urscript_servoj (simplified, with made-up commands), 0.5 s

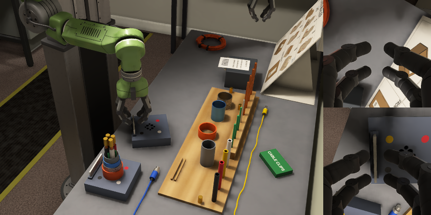R joints -6 -55 46 100 36 -111 1, 258 -178 880, 0 0 -100, 76 65 0, 16, tips 18 -16 146, 18 16 147, -18 16 147, -18 -16 147. L joints 54 38 -28 100 124 144 -76, 354 575 958, 0 -1 -100, 82 58 0, 15, tips 18 16 147, 18 -15 147, -18 -15 147, -18 15 147. Torso joints 843. Base. Camera 841 -904 1626, -44 66 -61, 83 55 0
right: servoj([-0.1008, -0.9599, 0.7961, 1.7537, 0.6281, -1.9301, 0.0138])
right: rq_move(222)
right: set_thumb([0.018, -0.016, 0.146])
right: set_index([0.018, 0.016, 0.147])
right: set_middle([-0.018, 0.016, 0.147])
right: set_ring([-0.018, -0.016, 0.147])
left: servoj([0.9462, 0.6579, -0.4800, 1.7490, 2.1606, 2.5051, -1.3184])
left: rq_move(225)
left: set_thumb([0.018, 0.016, 0.147])
left: set_index([0.018, -0.015, 0.147])
left: set_middle([-0.018, -0.015, 0.147])
left: set_ring([-0.018, 0.015, 0.147])
set_torso([0.843])
set_base([0.000, 0.000, 0.0000])

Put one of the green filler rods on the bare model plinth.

right: servoj([-0.1473, -0.7671, 0.9533, 1.5625, 0.7582, -2.1683, 0.0605])
left: rq_move(224)
left: set_thumb([0.018, 0.016, 0.146])
left: set_index([0.018, -0.016, 0.147])
left: set_middle([-0.018, -0.016, 0.147])
left: set_ring([-0.018, 0.016, 0.147])
